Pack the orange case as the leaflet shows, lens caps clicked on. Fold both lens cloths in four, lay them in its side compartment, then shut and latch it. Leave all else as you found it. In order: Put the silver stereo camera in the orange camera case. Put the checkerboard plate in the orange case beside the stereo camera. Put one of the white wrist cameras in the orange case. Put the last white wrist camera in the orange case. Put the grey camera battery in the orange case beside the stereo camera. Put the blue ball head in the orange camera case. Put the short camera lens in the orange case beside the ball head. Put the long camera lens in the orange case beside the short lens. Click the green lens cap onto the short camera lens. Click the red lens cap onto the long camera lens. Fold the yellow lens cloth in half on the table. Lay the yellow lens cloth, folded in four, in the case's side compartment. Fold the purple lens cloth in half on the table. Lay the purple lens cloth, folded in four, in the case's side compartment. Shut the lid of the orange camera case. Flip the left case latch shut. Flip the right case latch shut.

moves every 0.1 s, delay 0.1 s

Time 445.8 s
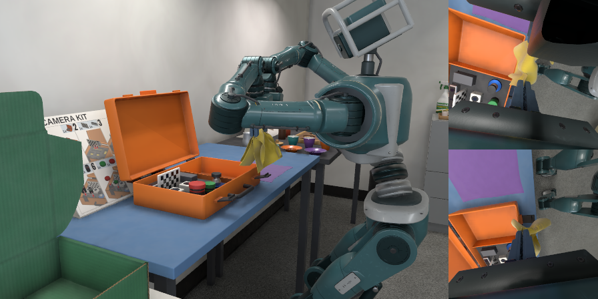C512 R537550583495599490591500459002e581481649 L527549564506599514591500459003e505523489

R501500498
L500500500
hold
hold
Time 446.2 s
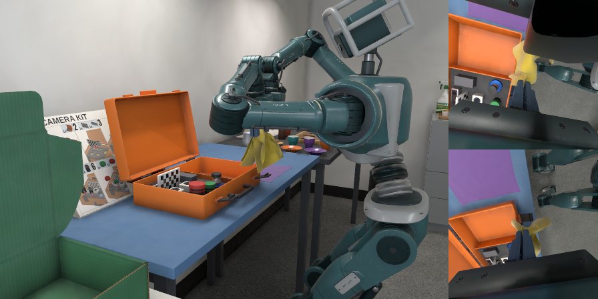C512 R538550582495599489589499454002e585474645 L527549563507599513589500455003e505523488

hold
hold
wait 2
R504500499501500501500e504495497 L504501498
R509501498e508490494 L508502496
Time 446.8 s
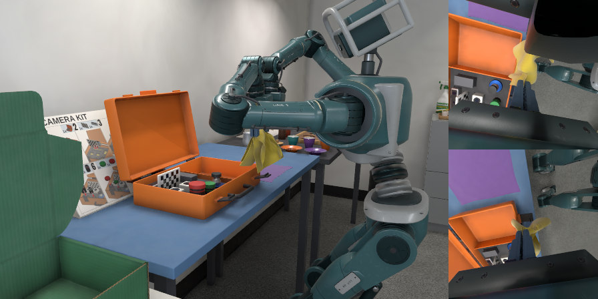C512 R538550582495599489589499455002e585474645 L527549563507599513589500455003e505523488

R513504496e510487492 L511504495
R514507496e510486490 L513507494
R511512496e506489489 L511513495
R507516497e501493489 L507517496
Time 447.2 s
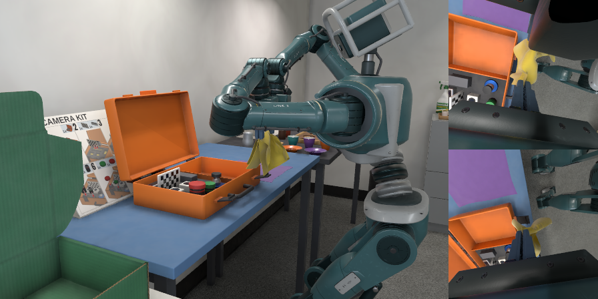C512 R543552581494599490589501455002e589469641 L531551561506599513589500455003e505524487

R503517498e498497490 L503518498
R499516500e496500492 L500516500
R492513505e495500493 L492512504
R485510509e495501494 L484510508
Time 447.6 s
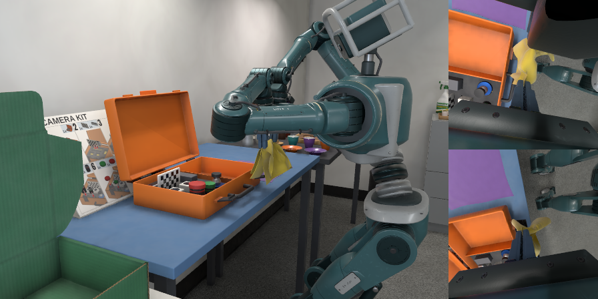C512 R545559580495599490589500454002e588467637 L533559560507599513589500455003e506528485

R481507510 L481507510
R481505510500500501500 L482505510
R482503510 L482504510
R482503510 L482503510
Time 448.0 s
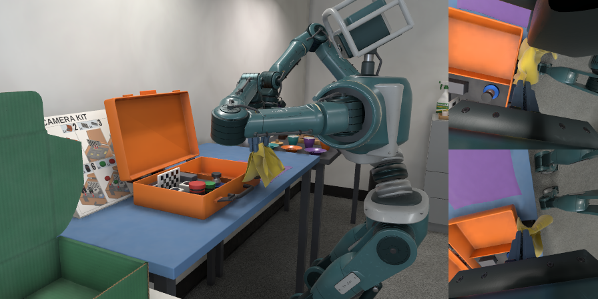C512 R537563584494599490589500455002e585469636 L526562564507599513589500455003e506530486

R482504510 L482504509
R483505510 L483505509
R483506509 L483506509
R484508509501500500500 L483508509
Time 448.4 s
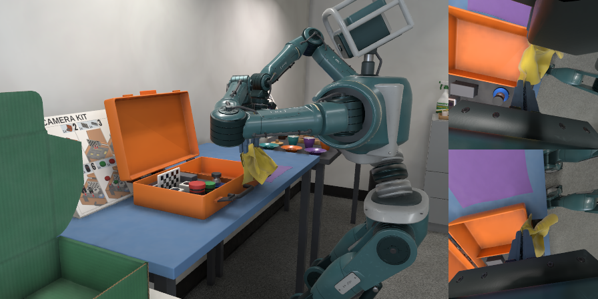C512 R529564588494599489589501454002e581473638 L518564568507599513589500455003e505531489

R484509509 L484510508
R485511508 L486511507500500500500
R486512507 L487513507
R487514507e490515505 L487514507
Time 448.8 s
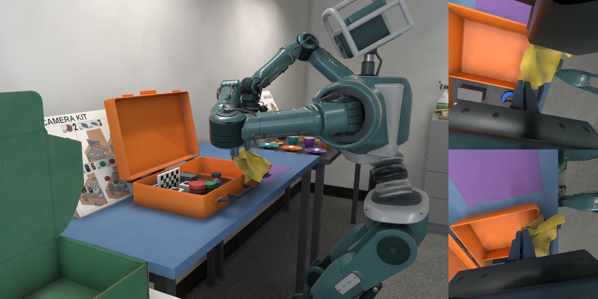C512 R522568591494599490589501454002e577478638 L511568572507599513589500455003e504533491

R489516506 L489516506
R491517505 L491517505
R493518504 L493518503
R494519504 L494519503e501505499
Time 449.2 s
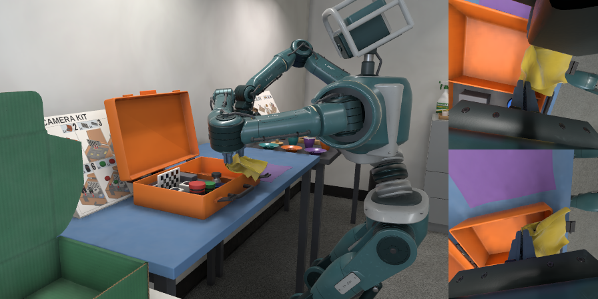C512 R517575594494599490589501454002e573484639 L505575574507599513589500455003e504536493

R495520503 L495520503
R495520503 L495520502
R494519503 L495519502
R494518503 L494518503
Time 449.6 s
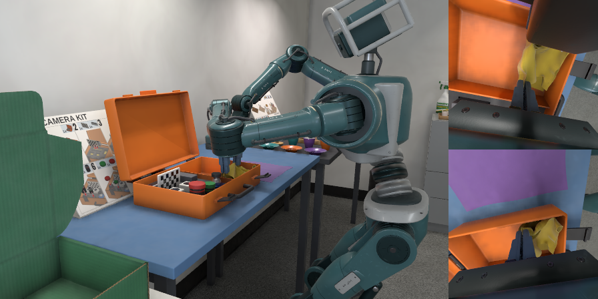C512 R515584595494599490589501454002e569489639 L503584575507599513589500455003e505539494

R491515505501500502500 L491515505501500502500
R486511508502500503500 L486512507502500503500
R483508509502500504500 L484509509502500504500
R482506510502500504500 L482506510502500504500
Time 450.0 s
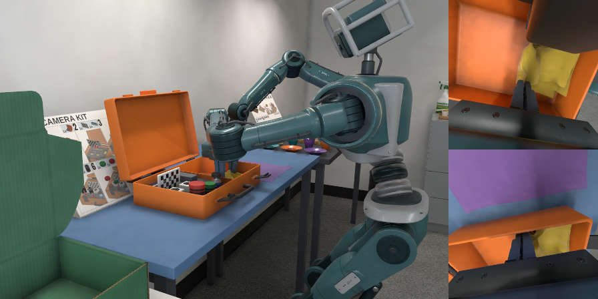C512 R510591598492599491589503455002e566494638 L499591578505599515589502455003e505542495

R481503510502500504500 L481504510502500504500
R481502510502500504500 L481503510502501504500
R481502510503500505500 L481502510502500504500
R481501511503500505500 L481501510502500505500
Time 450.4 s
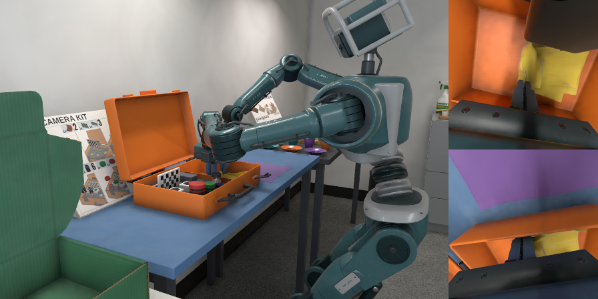C512 R502593602486599494589510455002e564497637 L490593582499598517589509454003e505543498

R482501510502500504500 L481501510502500505500
R482502510502500504500 L481502510502500504500
R484501509502500503500 L483502508502500503500
R487501507501500503500e497511503 L487501506502500503500
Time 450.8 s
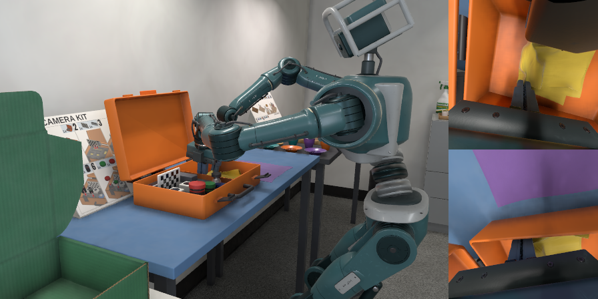C512 R493594606479598497588517455002e562500636 L482594586493598520588516455003e504543502

R490500505501500502500 L491501505e499497503
R494500504 L494500504501500501500
R497500501501500501500 L496500501
L499500500500500501500
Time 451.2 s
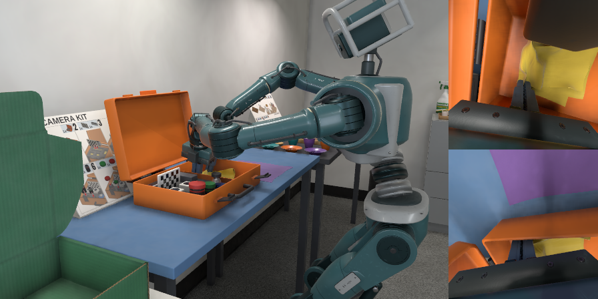C512 R489594609477597499587520456002e561504636 L477594589490597522587519455003e504543504

R500500500500500500500
hold
R500500500500500500519 L500500500500500500518
R500501500 L500501500
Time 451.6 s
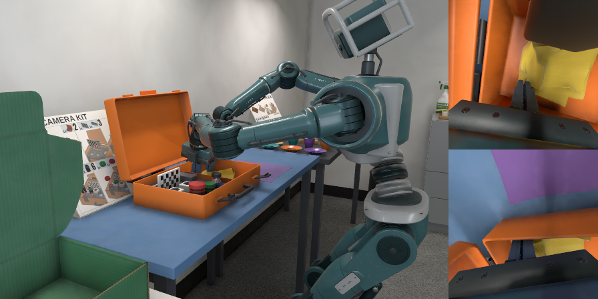C512 R489594609476597499587521456002e561504636 L477594589489597522587520455003e504543504

R499501501 L499501500
L498501501
R499500500
R499498500 L499498501
